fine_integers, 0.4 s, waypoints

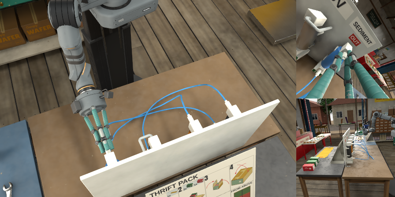R 625 -347 285, 95 -16 -25, 25 -3 97, 21. Base. Camera 987 -415 1201, -42 28 -86, 53 85 1
62487,-34709,28536,14757,12576,9595,2074,0,0,0

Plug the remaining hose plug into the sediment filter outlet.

62383,-34615,28636,14748,12592,9612,3586,6,6,-3
